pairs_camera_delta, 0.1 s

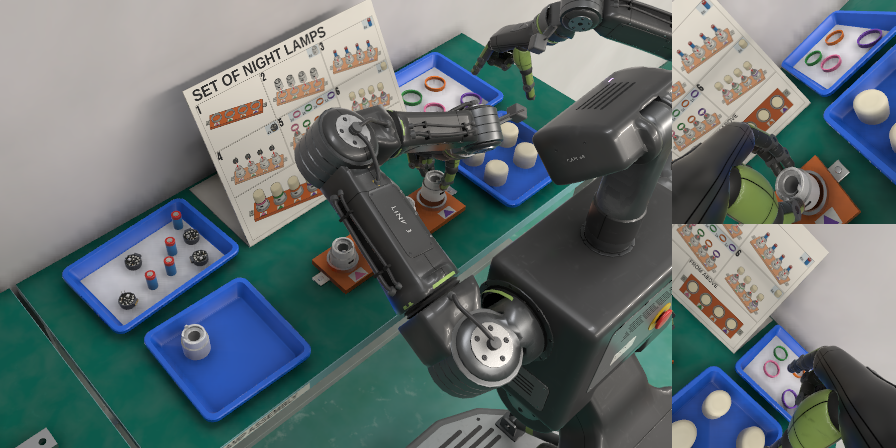R 309 -264 1492, 0 67 74, -78 -46 42, 72, tips 15 -12 123, 15 106 124, 6 43 74, -10 40 66, -21 39 60. L 179 -88 1461, 0 67 74, 54 63 -57, 30, tips 16 -21 124, 23 -68 125, 6 -66 125, -10 -43 55, -22 -42 51. Base. Camera 1106, 0 -67 -75

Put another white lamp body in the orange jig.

R: position x=+0 y=+0 z=+0 rotation rx=+0.1 ry=+0.0 rz=+0.0 grip=-1 thumb thumb_x=+0 thumb_y=+0 thumb_z=+0 index index_x=+0 index_y=+0 index_z=+0 middle middle_x=+0 middle_y=+0 middle_z=+0 ring ring_x=+0 ring_y=+0 ring_z=+0 little little_x=+0 little_y=-1 little_z=+0 | L: position x=+0 y=+0 z=+0 rotation rx=+0.0 ry=+0.1 rz=+0.0 grip=-15 thumb thumb_x=+1 thumb_y=-16 thumb_z=-3 index index_x=-1 index_y=+9 index_z=-2 middle middle_x=+0 middle_y=+7 middle_z=-3 ring ring_x=+0 ring_y=+0 ring_z=+0 little little_x=+0 little_y=+0 little_z=+0 | base forward=+0 left=+0 turn_left=+0.0
